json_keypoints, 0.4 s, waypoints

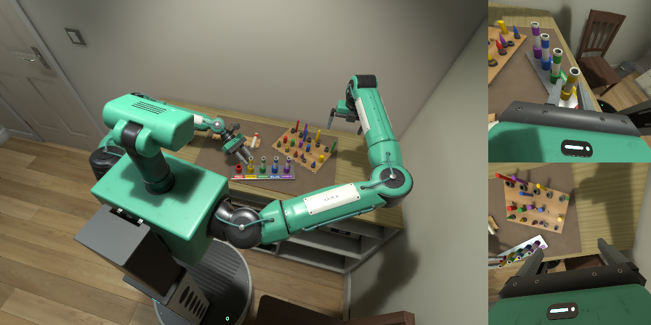R 649 -412 282, -1 0 -100, 18 -98 -1, 110. L 468 -71 95, -24 -85 -47, -97 25 5, 30. Base. Camera -183 -379 1044, 53 27 -80, 44 -90 -1
{"right": {"points": [650.0, -413.0, 401.8, 637.7, -348.5, 282.2, 660.9, -476.4, 281.5]}, "left": {"points": [497.4, 31.4, 151.5, 444.1, -64.5, 96.7, 492.3, -76.8, 94.1]}, "base": [0.0, 0.0, 0.000]}

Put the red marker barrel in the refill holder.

{"right": {"points": [649.6, -412.8, 401.9, 637.3, -348.3, 282.3, 660.5, -476.2, 281.5]}, "left": {"points": [494.2, 45.4, 195.6, 450.1, -49.4, 131.7, 498.7, -51.6, 120.9]}, "base": [-0.1, 0.0, 0.000]}
